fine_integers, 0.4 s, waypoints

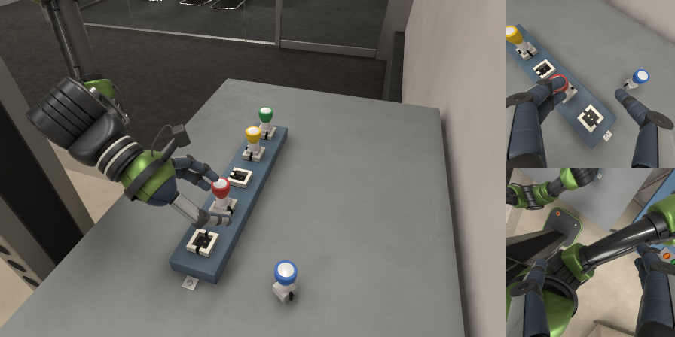R 218 -249 1426, 11 -1 -99, 61 -79 7, 126, tips 0 -75 146, 12 74 147, -12 74 147. L 564 -70 994, 53 47 -70, 64 -77 -3, 71, tips 0 45 145, 12 -44 147, -12 -44 146. Base. Camera 752 -384 1376, -26 70 -66, 94 33 -3
21829,-24910,142558,29225,10103,1511,12610,0,-7484,14560,1152,7362,14675,-1151,7362,14675,56382,-7024,99432,-25052,-8949,-10341,7139,0,4474,14546,1152,-4376,14666,-1152,-4374,14643,0,0,0

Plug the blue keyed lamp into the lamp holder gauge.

21848,-24884,142563,29222,10094,1512,12610,0,-7483,14560,1152,7360,14675,-1151,7360,14675,65878,-13877,97341,-26869,-6061,-11207,7221,0,4502,14546,1152,-4414,14666,-1151,-4451,14706,9,2,-3
